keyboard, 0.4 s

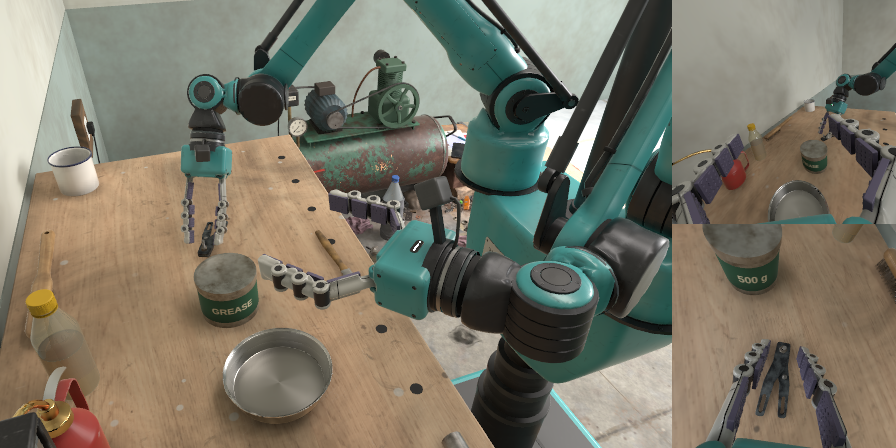R -242 581 765, -4 84 -55, -100 0 8, 42. L -37 328 439, -85 7 53, 53 -5 85, 116. Camera 619, 0 59 81, 100 -1 0

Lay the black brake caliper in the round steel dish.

R> f11 e1
